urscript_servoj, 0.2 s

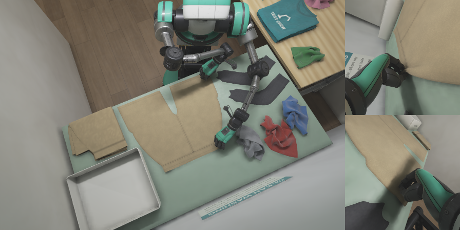R joints 117 -9 -101 111 -91 115 -11, 331 62 15, 4 -6 -100, 61 -79 7, 0, tips 15 50 118, 20 57 124, 4 55 122, -12 57 122, -28 59 109. L joints 77 29 -49 71 61 -55 -40, 747 137 17, 42 13 -90, -49 86 -10, 0, tips 17 -46 120, 21 -60 124, 4 -58 123, -12 -58 122, -28 -60 109. Torso joints 135. Base. Camera 940 -112 1206, -29 -3 -96, -4 100 -2
servoj([2.0416, -0.1497, -1.7614, 1.9351, -1.5907, 2.0038, -0.1923]) # right
rq_move(255) # right
set_thumb([0.015, 0.050, 0.118]) # right
set_index([0.020, 0.057, 0.124]) # right
set_middle([0.004, 0.055, 0.122]) # right
set_ring([-0.012, 0.057, 0.122]) # right
set_little([-0.028, 0.059, 0.109]) # right
servoj([1.3378, 0.5029, -0.8496, 1.2424, 1.0611, -0.9574, -0.6975]) # left
rq_move(255) # left
set_thumb([0.017, -0.046, 0.120]) # left
set_index([0.021, -0.060, 0.124]) # left
set_middle([0.004, -0.058, 0.123]) # left
set_ring([-0.012, -0.058, 0.122]) # left
set_little([-0.028, -0.060, 0.109]) # left
set_torso([0.135])
set_base([0.000, 0.000, 0.0000])

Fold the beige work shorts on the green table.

servoj([2.0424, -0.1419, -1.7637, 1.9398, -1.5928, 2.0019, -0.1951]) # right
rq_move(249) # right
set_thumb([0.015, 0.039, 0.124]) # right
set_index([0.021, 0.059, 0.126]) # right
set_middle([0.004, 0.056, 0.126]) # right
set_ring([-0.012, 0.053, 0.122]) # right
set_little([-0.028, 0.054, 0.109]) # right
servoj([1.3413, 0.4958, -0.8515, 1.2334, 1.0590, -0.9563, -0.6989]) # left
set_thumb([0.019, -0.065, 0.110]) # left
set_index([0.020, -0.043, 0.119]) # left
set_middle([0.005, -0.052, 0.122]) # left
set_ring([-0.012, -0.056, 0.122]) # left
set_little([-0.028, -0.058, 0.109]) # left
